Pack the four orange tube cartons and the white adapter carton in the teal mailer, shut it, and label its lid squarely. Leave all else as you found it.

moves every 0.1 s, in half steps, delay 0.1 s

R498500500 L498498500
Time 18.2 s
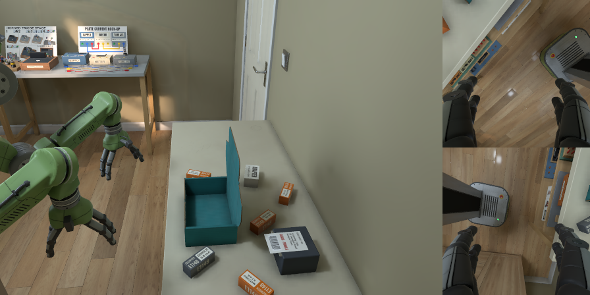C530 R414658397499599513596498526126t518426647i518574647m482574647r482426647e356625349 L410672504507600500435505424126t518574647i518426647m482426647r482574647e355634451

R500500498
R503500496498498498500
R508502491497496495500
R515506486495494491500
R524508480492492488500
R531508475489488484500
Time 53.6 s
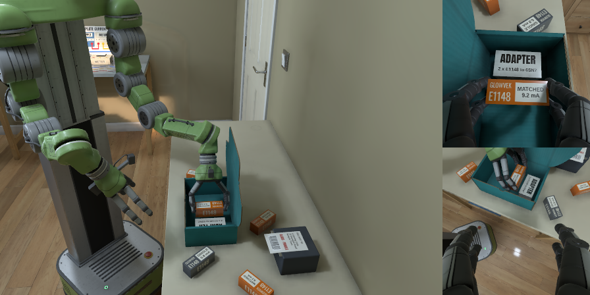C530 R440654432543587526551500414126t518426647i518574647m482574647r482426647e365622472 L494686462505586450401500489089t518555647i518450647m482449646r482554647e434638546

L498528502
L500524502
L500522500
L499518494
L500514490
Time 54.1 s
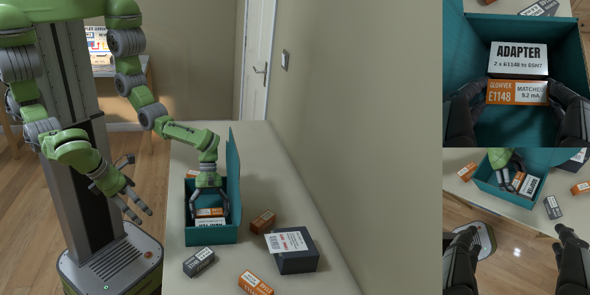C530 R440654432543587526551500414126t518426647i518574647m482574647r482426647e365622472 L494693462505586450401500489089t518555647i518450647m482449646r482554647e434639546

L499508494
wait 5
L500498502
hold
hold
Rt500503500i500497500m500497500r500503500 L500500502t500490501i500517500m500516500r500483501
Rt500508500i500492500m500492500r500508500 Lt500497500i500506500m500506500r500494500
Rt500512500i500488500m500488500r500512500 L500494502t500501500i500499500m500499500r500501500
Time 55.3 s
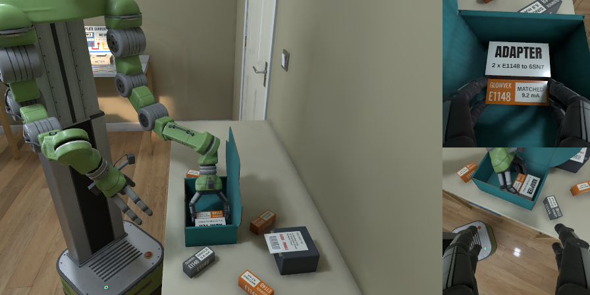C530 R440654432543587526551500414126t518427647i518573647m482573647r482427647e365622472 L494695461506586450401500489089t518555647i518450647m482449646r482555647e434639545

Rt500510500i500489500m500489500r500511500 L498486502t500501500i500499500m500499500r500501500
Rt500508500i500489500m500489500r500511500 L498464502t500501500i500498500m500498500r500501500
Rt500506500i500489500m500489500r500511500 L498442502t500502500i500498500m500498500r500502500
Rt500505500i500489500m500489500r500511500 L500418502t500505500i500493500m500493500r500505500
Rt500506500i500489500m500489500r500511500 L497400504502502500500t500504500i500493500r500506500
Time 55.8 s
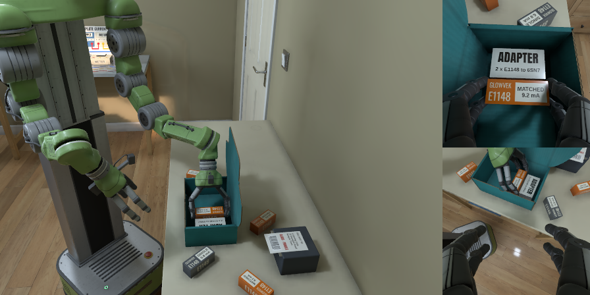C530 R440654432543587526551500414094t518443647i518553647m482553647r482447647e365622472 L494686461506586450401500489097t518559647i518446646m482446646r482558647e434637545

Rt500507500i500489500m500489500r500511500 L489396514502506500500t500501500i500495500r500503500
Rt500508500i500489500m500489500r500511500 L477404529504510503500r500499500
Rt500508500i500496500m500496500r500504500 L464410547508514503500
Rt500509500i500495500m500495500r500505500 L455416561511520504500
Rt500509500 L449428574512524502500
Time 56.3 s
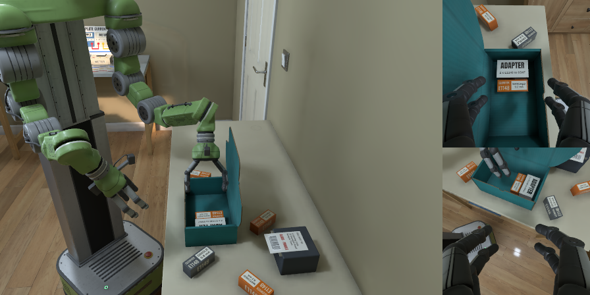C530 R440654432543587526551500414070t518454647i518540647m482540647r482460647e365622472 L489661468501588453400500496105t518561647i518440647m482440646r482561647e433630547

Rt500498499 L450444581510526502500
Rt500508499i500483497m500483497r500517497 L457472584510524504500
R501500506t500503500i500499500m500499500r500501500 L465496585508524503500
R511506528t500505500 L472526591506522501500
R525512557i500507501m500507501r500493501 L480550596502520500500
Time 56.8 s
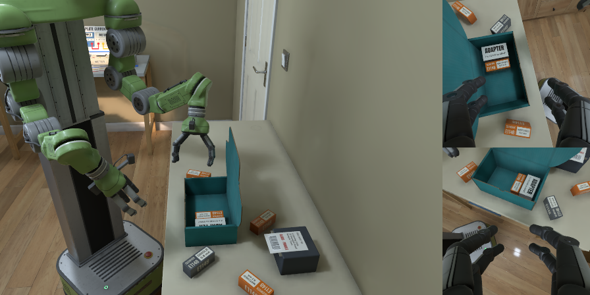C530 R440654432543587526551500414050t518463646i518529646m482529646r482471646e365622472 L478652487492591459401498515105t518561647i518440647m482440646r482560647e427626555

R534518585 L489570598500518502500
R541522602500504498500 L502576598500516502500
R546522613502512498500 L514576596498512500500
R545520615502522498500 L524570595496506499500
R543516619500536498500 L536560597
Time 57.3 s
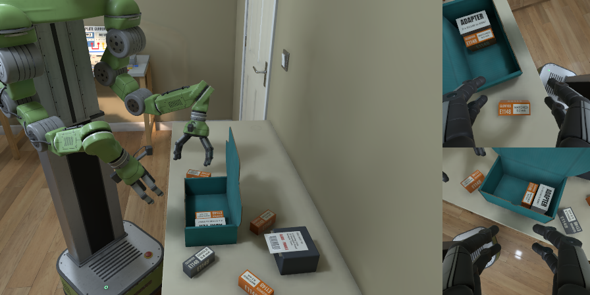C530 R451660457544586524546500411057t518464646i518536647m482536647r482464647e360627484 L477670514486590459405499531105t518561647i518440647m482440646r482560647e416634566

R538514622500546498500 L548546600498498500500
R532512623500544498500 L558526599496494499500
R527512624502536498500 L568508599496490499500
R525512624502526498500 L573494596498484500500
R523516624500518498500 L575484594500480500500
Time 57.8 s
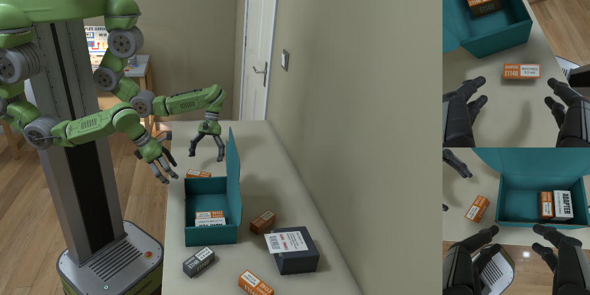C530 R460664489550586506512500401057t518464646i518536647m482536647r482464647e355629491 L492678540488588454403500526105t518561647i518440647m482440646r482560647e425634569

R526518622500516500500 L573478594500472500500
R526522620500516500500 L569474595500466498500
R530524607500520500500 L562474600500458498500
R534528587502524500500 L555478605498450500500
R537536557502530500500 L543486607498442500500
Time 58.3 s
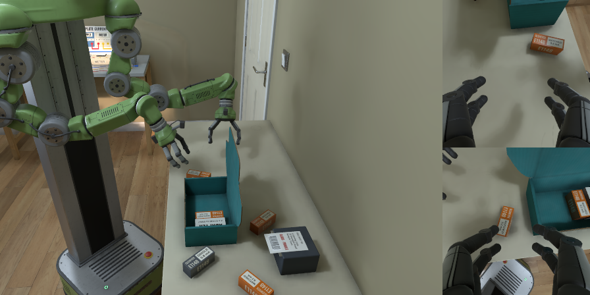C530 R468670519550586497495499400057t518464646i518536647m482536647r482464647e366629498 L510673565501587451400500497105t518561647i518440647m482440646r482560647e436629576

R538546529502534498500 L531494603500438498500
R532554505502526498500 L518502594500438498500
R523556494502516500500 L508508585500440498500
R512538492 L501512567500448498500
R501514494 L496512550500460498500
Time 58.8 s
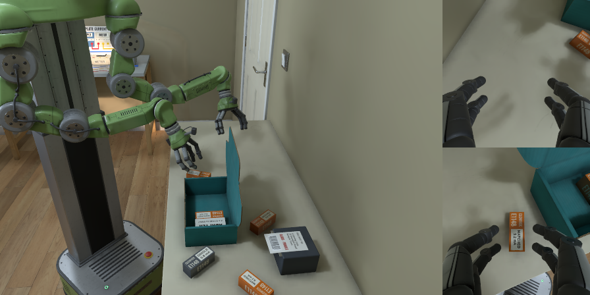C530 R476682525548587487474500403057t518464646i518536647m482536647r482464647e374630503 L517674589525586456413499450105t518561647i518440647m482440646r482560647e434631581

R496500497500500498500 L495506528500476500500
hold
hold
hold
hold
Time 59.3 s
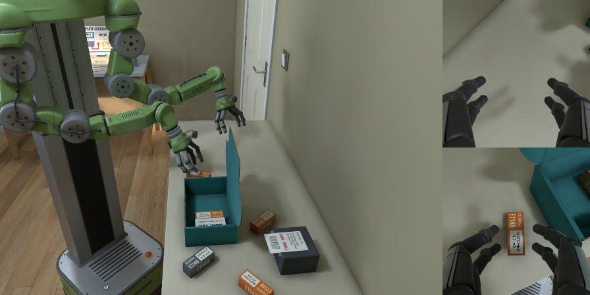C530 R477683524548586487473500404057t518464646i518536647m482536647r482464647e375630503 L517675596533586462425499434105t518561647i518440647m482440646r482560647e431633581

hold
L496498497
Re502514500 Le504540501
L498498498
R498500500 Le506538501
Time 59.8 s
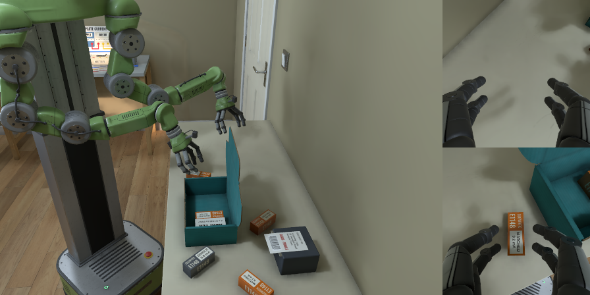C530 R477683524548586487473500404057t518464646i518536647m482536647r482464647e375631503 L517675596533586462424499434105t518561647i518440647m482440646r482560647e431633580

Le506542503
hold
hold
R502518498t500503500i500497500m500497500r500503500
R507536497t500505500i500495500m500495500r500505500
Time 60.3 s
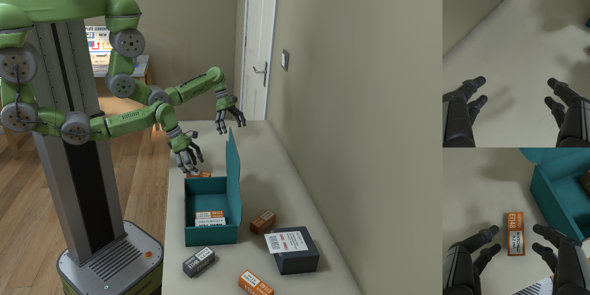C530 R477685524548586487473500404056t518464646i518536647m482536647r482464647e375632503 L517675596533586462424499434105t518561647i518440647m482440646r482560647e431634581

R509544495t500505500i500495500m500495500r500505500
R509540495t500505500i500495500m500495500r500505500
R507532497t500505500i500494500m500494500r500506500
R502526498t500505500i500494500m500494500r500506500 L496498499
R500514498t500505500i500494500m500494500r500506500
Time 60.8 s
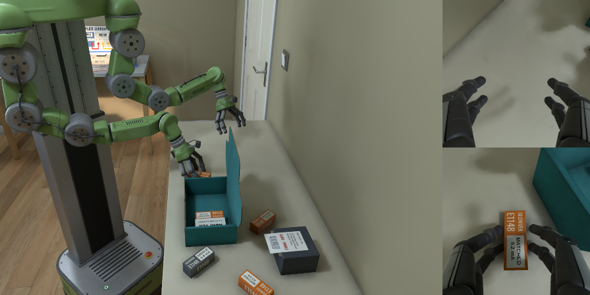C530 R480695523548587487473500404039t518473647i518528647m482528647r482472647e378634503 L517676595533586462424499434105t518561647i518440647m482440646r482560647e431634581

Rt500505500i500494500m500494500r500506500
Rt500505500i500494500m500494500r500506500
Rt500503499i500494498m500494498r500506498
Rt500508497i500487495m500487495r500513495
Rt500513495i500479492m500480492r500520492
R496494501t500514495m500480493r500521492
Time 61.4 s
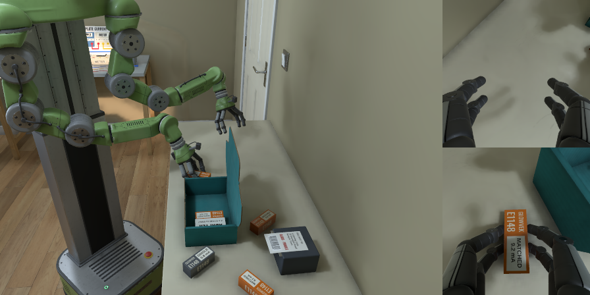C530 R480696523548586487473500404032t518476646i518524646m482524646r482476647e378634503 L517676595533586462424499434105t518561647i518440647m482440646r482560647e431634580

R491472503
R485444504r500520493
R480422499500496500500
R477412492500492500500
R484414475500484500500
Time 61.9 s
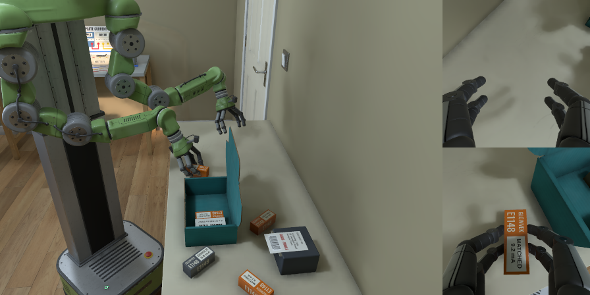C530 R477686523549586487474500403031t518476646i518523646m482523646r482476646e375632502 L517676595533586462424499435105t518561647i518440647m482440646r482560647e431634580

R493422456500476500500
R508432432500478502500
R518440416500486502500
R523454402500492500500
R522466394498492500500
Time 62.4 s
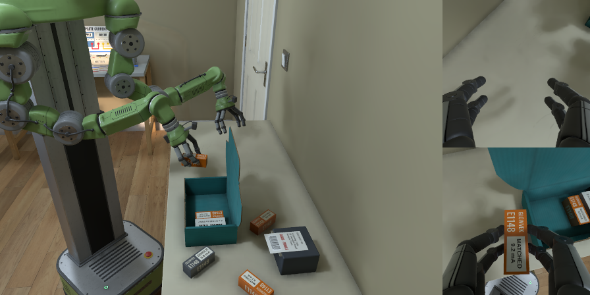C530 R478665508550587496491501400031t518476646i518523646m482523646r482476646e374628496 L517675595533586462424499435105t518561647i518440647m482440646r482560647e431634581

R521480390498486500500
R520494396500482500500
R523512413500480498500
R530524434498482498500
R533536459498488500500
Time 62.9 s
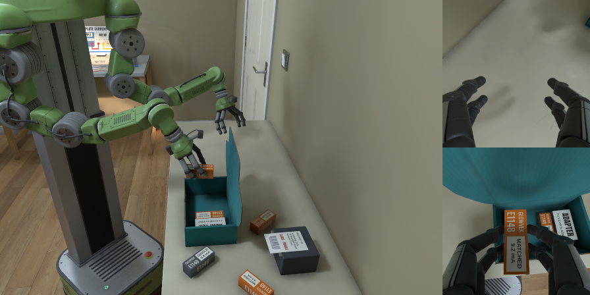C530 R485664482550587503506501400031t518476646i518523646m482523646r482476646e380627488 L517675595533586462424499434105t518561647i518440647m482440646r482560647e431634581

R534538479500494500500
R521526494
hold
R498500502498500498500
hold
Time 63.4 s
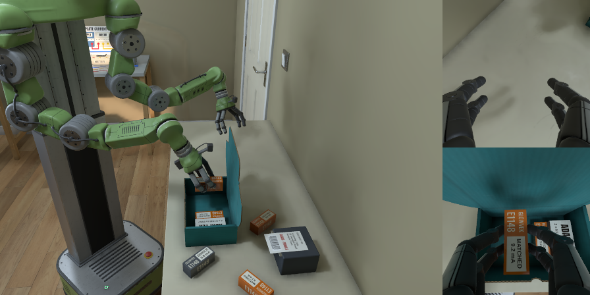C530 R492671478550587505510501400031t518476646i518523646m482523646r482476646e385627486 L517676595533586462424499434105t518561647i518440647m482440646r482560647e431634581

R496498501
R498502502
R500524502
R500546502500498500500
R500556502
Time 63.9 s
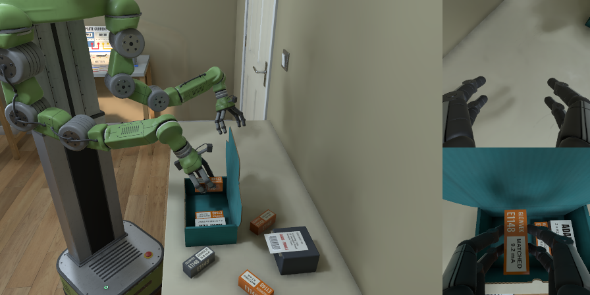C530 R492674478550586505510500401031t518476646i518523646m482523646r482476646e384628486 L517676595533586462424499434105t518561647i518440647m482440646r482560647e431634581

R498556500500500500500
R496550499
R496540499
R498532502
R498528502
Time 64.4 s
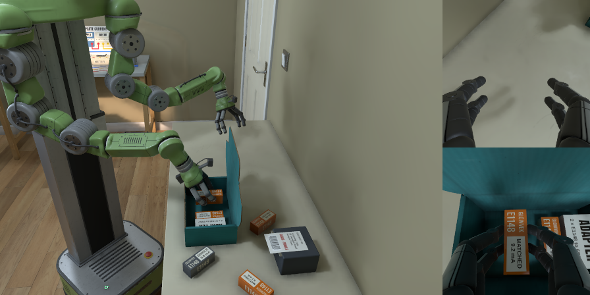C530 R492688478550587505511500401031t518476646i518523646m482523646r482476646e384632486 L517675595533586462424499434105t518561647i518440647m482440646r482560647e431634581

R496524499
R496522497
R497520491
R498514486
R500506490
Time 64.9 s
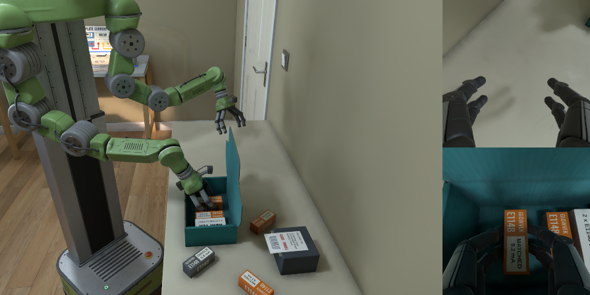C530 R492694478550587505511500401031t518476646i518523646m482523646r482476646e385633486 L517675595533586462424499434105t518561647i518440647m482440646r482560647e431634581

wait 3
Rt500507498i500490497m500490497r500510497
R498500500t500499500i500499500m500499500r500501500
R498496500i500501500m500501500r500499500
R496486499t500499500i500501500m500502500r500499500
R496466499t500499500i500502500m500502500r500499500
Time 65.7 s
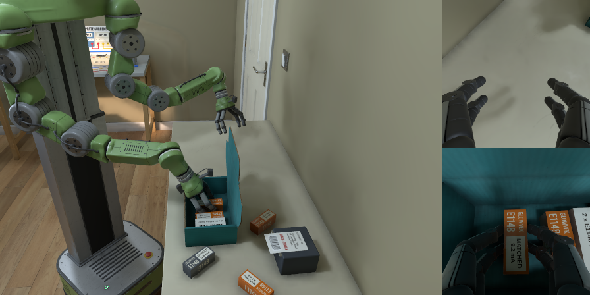C530 R492694477550587505510500401035t518474646i518525647m482525647r482474647e385633486 L517676595533586462424499434105t518561647i518440647m482440646r482560647e431634581

R498444500t500498500i500502500m500502500r500498500
R500418500t500496500i500504500m500503500r500497500
R498402498t500497500m500503500r500497500
R497406491i500503500m500503500r500497500e509476495
R495424481t500499500e512482492
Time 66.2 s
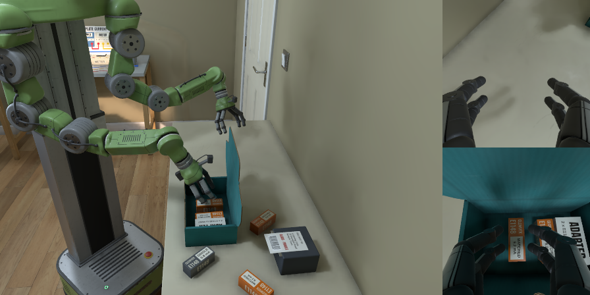C530 R492676476550586505510500401043t518470646i518529647m482529647r482471647e385628485 L517675595533586462424499434105t518561647i518440647m482440646r482560647e431634581

R495444457502498502500
R494458430
R488468407
R480480393
R476490388498502498500
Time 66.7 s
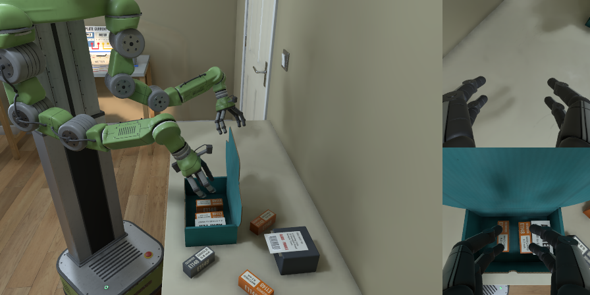C530 R491664460549587506511501401045t518470646i518530647m482530647r482470647e388623478 L517676595533586462424499435105t518561647i518440647m482440646r482560647e431634581

R475502394
R484518414
R495530436
R503546460
R506550479
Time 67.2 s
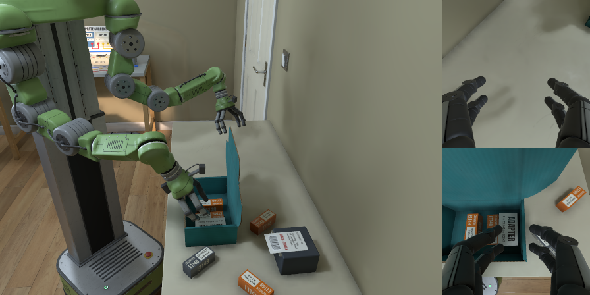C530 R488668437550586506511501401045t518470646i518530647m482530647r482470647e389623469 L517675595533586462424499434105t518561647i518440647m482440646r482560647e431634581

R503534492
hold
hold
hold
R498500500
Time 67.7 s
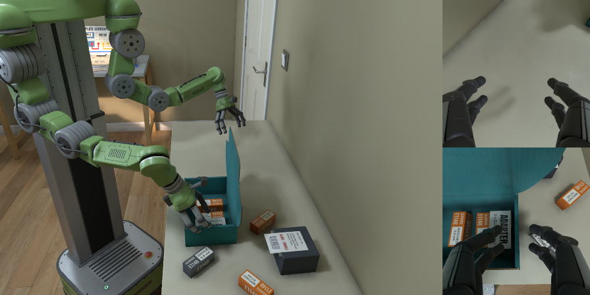C530 R489674435550586505511500401045t518470646i518530647m482530647r482470647e390624469 L517675596533586462424499434105t518561647i518440647m482440646r482560647e431634581

hold
R500510500t500505500i500495500m500495500r500505500
R504526501
R508540501i500495500m500495500r500505500
R510540502t500504500i500495500m500495500r500505500
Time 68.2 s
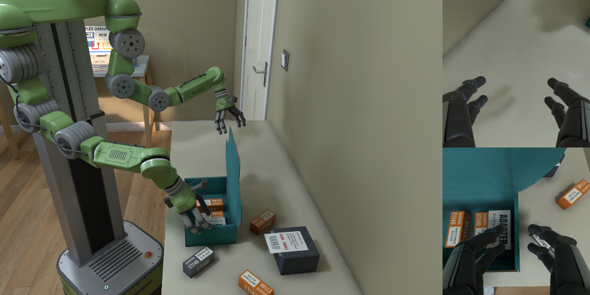C530 R490678435550587505511500401036t518474646i518526647m482526647r482474647e391625468 L517675595533586462424499434105t518561647i518440647m482440646r482560647e431634581

R506536501t500504500i500495500m500495500r500505500
R506530501t500504500i500495500m500495500r500505500
R502522500t500504500i500495500m500495500r500505500
Rt500504500i500495500m500495500
Rt500504500i500495500m500495500r500503501
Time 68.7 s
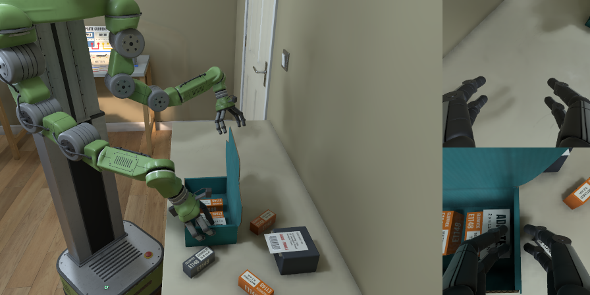C530 R492684436550586506511500401025t518479646i518520647m482520647r482480646e393626468 L517675596533586462424499434105t518561647i518440647m482440646r482560647e431634581

Rt500504500i500495500m500495500r500503501
Rt500504500i500495500m500495500r500503501
Rt500504500i500495500m500495500r500502501
Rt500504500i500495500m500495500r500501502
Rt500504500i500497500m500495500
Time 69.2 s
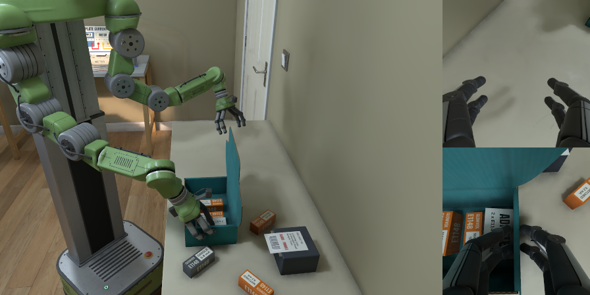C530 R492685436550586506511500401012t518486646i518513647m482513647r482487644e393625468 L517676595533586462424499435105t518561647i518440647m482440646r482560647e431634581

Rt500504500i500500499m500500499r500501502
Rt500504500i500500499m500500499r500497501
R494512511500500502500t500502499i500494498m500493498r500500501
R493512527t500504498i500487496m500487496r500504499
R491510543t500507496i500482493m500482492r500508497
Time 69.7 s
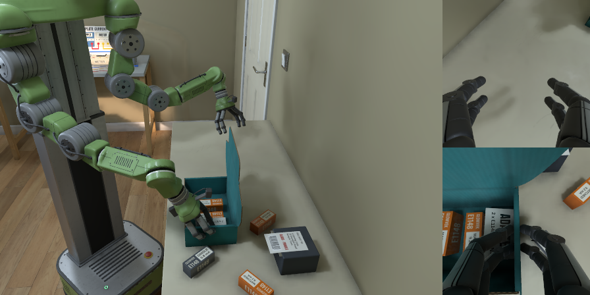C530 R492685437550586505510500401007t518490646i518513647m482513647r482490644e392626469 L517675595533586462424499434105t518561647i518440647m482440646r482560647e431634581

R488510557m500482492
R488510569i500485494m500484493
R488510581m500485494
R488510581
R488510573
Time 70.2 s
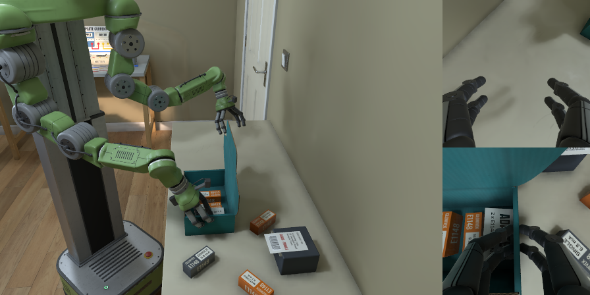C530 R491685452550586505510499401005t518490646i518511647m482511647r482490644e386630478 L517675595533586462424499434105t518561647i518440647m482440646r482560647e431634581

R490510561
R491510553
R491510539
R492510521
hold
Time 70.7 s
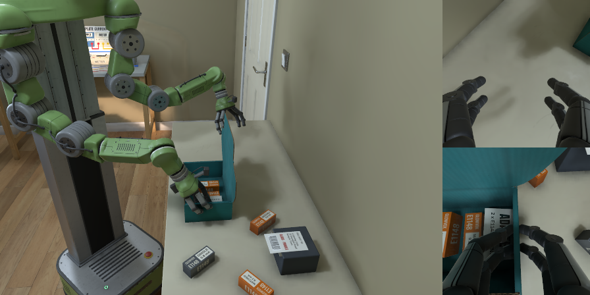C530 R489685465550586505510499401005t518490646i518511647m482511647r482490644e383631482 L517675595533586462424499434105t518561647i518440647m482440646r482560647e431634581

hold
Rt500506498i500489496m500488496r500505499
R495512505t500502500i500496499m500496499r500502500
R495508505t500499500i500501500m500501500r500499500
R495498503t500499500i500501500
R495476503t500498499i500501499m500501499r500498500
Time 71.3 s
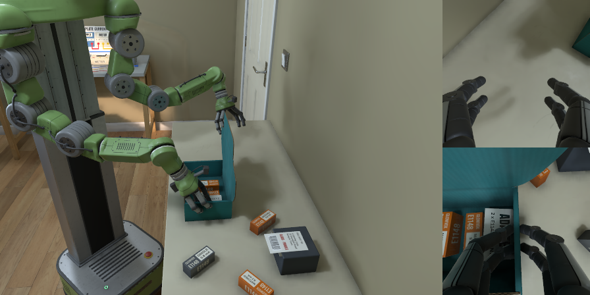C530 R489685465550587505510500401008t518489646i518513647m482514647r482490644e383631482 L517675595533586462424499434105t518561647i518440647m482440646r482560647e431634581

R496446501t500497500i500501499m500501499r500497500e500490500
R492416497500494498500t500494500i500506499m500506499r500493500e503484494
R484404489500484500500t500492501i500508500m500509500r500491502
R470402475502462500500m500506500
R456408462502444502500
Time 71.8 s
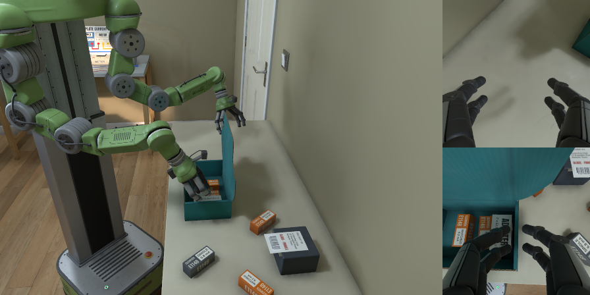C530 R487667465549587509519500402022t518482646i518519646m482520647r482482645e383628481 L517675596533586462424499434105t518561647i518440647m482440646r482560647e431634581

R445414452502432502500i500501500
R442422445502430502500t500499500r500499501
R439434439502432502500
R439446431502434502500
R442464423498436502500
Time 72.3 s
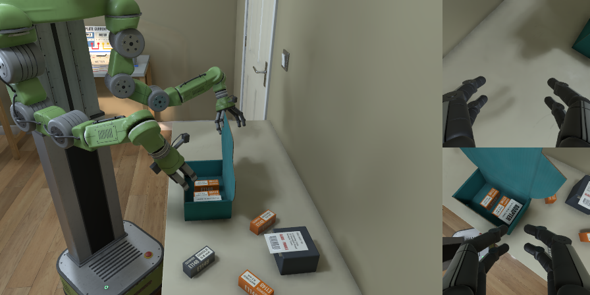C530 R471647450532587537574501433026t518479647i518521647m482521647r482479647e388612466 L517675595533586462424499434105t518561647i518440647m482440646r482560647e431634581

R449482418495438503500
R459500422491442505500
R470514428487446506500
R481534432479448506500
R491548436473452505500e537500474
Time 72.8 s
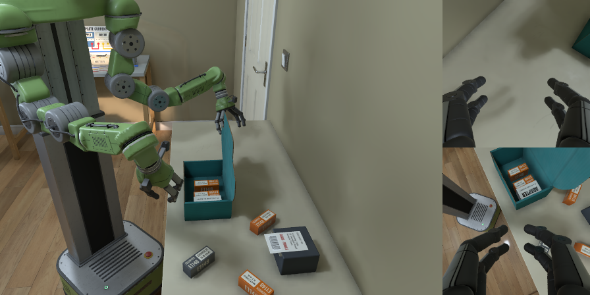C530 R462648430508591540598501479026t518479647i518521647m482521647r482479647e397602452 L517675595533586462424499434105t518561647i518440647m482440646r482560647e431634581

R499558445471462503500
R503556456474474500500
R502534474482486499500
R499512492
hold
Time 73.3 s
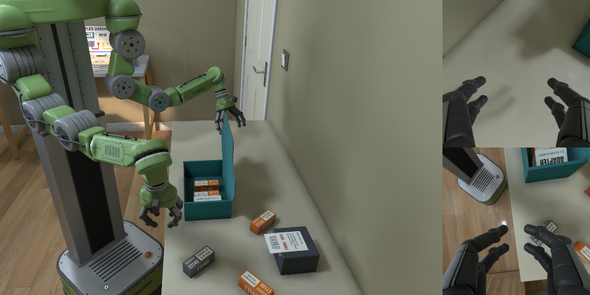C530 R463659420500597524600500500026t518479647i518521647m482521647r482479647e401607451 L517675595533586462424499434105t518561647i518440647m482440646r482560647e431634581

hold
hold
B502497506
B507490516
B513481528
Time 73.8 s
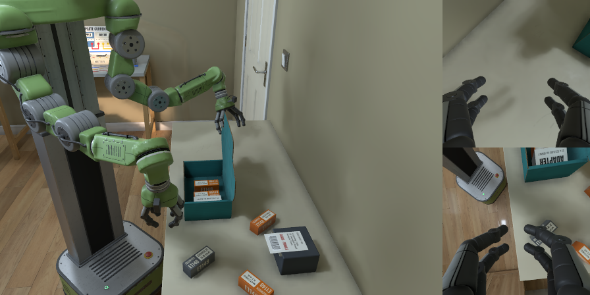C530 R465659421499597524600500502026t518479647i518521647m482521647r482479647e403607450 L516676597533586462426499433105t518561647i518440647m482440646r482560647e430634580

B518473540
B523466550
B528460559
B532456567
B534453573
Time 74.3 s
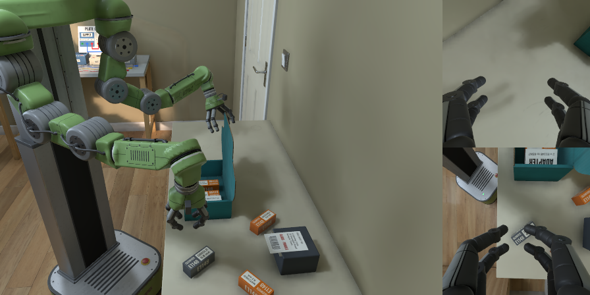C530 R485659419495597524598500520026t518479647i518521647m482521647r482479647e419607437 L502675602540586469440500420105t518561647i518440647m482440646r482560647e421634570

R500500502 B536450578
B537449580
B538448580
B538449579
B536451576
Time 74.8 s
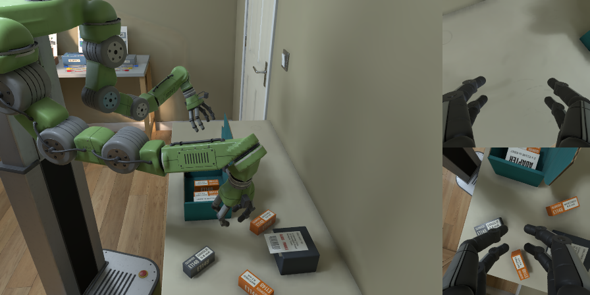C530 R513659425489597521589500545026t518479647i518521647m482521647r482479647e442607426 L482675606547586481462499407105t518561647i518440647m482440646r482560647e413634556

B534454571
B530458564
B526463557
B521469548
B516476537
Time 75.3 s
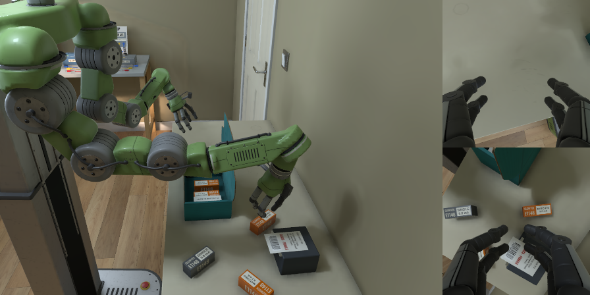C530 R539660437484597518575500566026t518479647i518521647m482521647r482479647e472607420 L462675604550586493487500401105t518561647i518440647m482440646r482560647e408634536

B511484525
B505491512
L497500504500500500500
hold
hold
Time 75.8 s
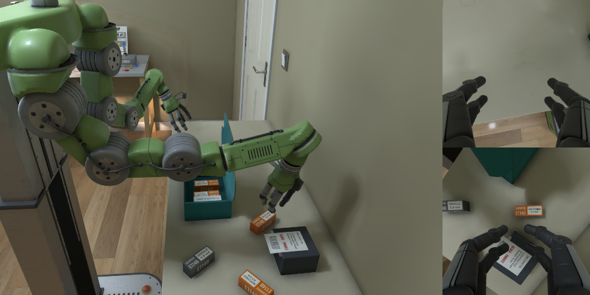C530 R542660440483597517572500570026t518479647i518521647m482521647r482479647e477607420 L458675604550586496492500400105t518561647i518440647m482440646r482560647e407634533

hold
hold
hold
hold
hold
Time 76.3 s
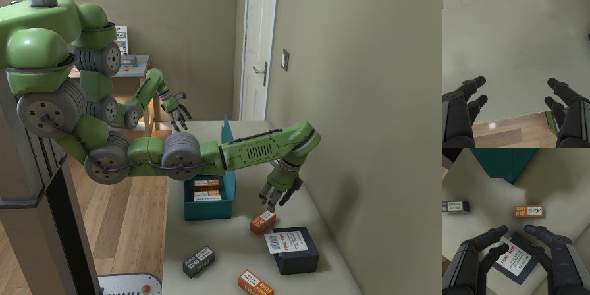C530 R543660440483597517572500570026t518479647i518521647m482521647r482479647e477607420 L459675604550586495492500400105t518561647i518440647m482440646r482560647e408634533

hold
R497514518t500497500i500503500m500503500r500497500
R498532536t500491500i500509500m500509500r500491500
R497546554t500486500i500514500m500514500r500486500
R496554560t500483500i500517500m500517500r500483500
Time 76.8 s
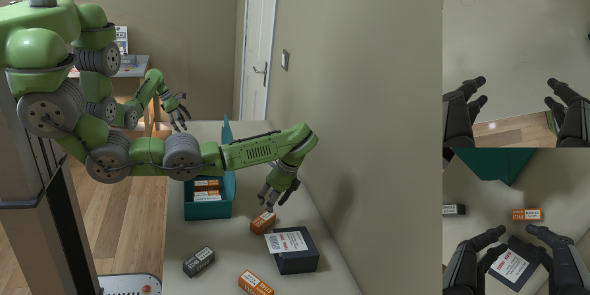C530 R542665447483597517572501570042t518471647i518529647m482529647r482471647e477610423 L458675604550586496492500400105t518561647i518440647m482440646r482560647e408634533

R495560552t500483500i500518500m500518500r500482500
R495562540t500483500i500519500m500518500r500481500
R494560523502500498500t500483500i500519500m500519500r500481500
R492554509t500482500i500519500m500519500r500482500
R496532501t500485499i500515499m500515499r500485499
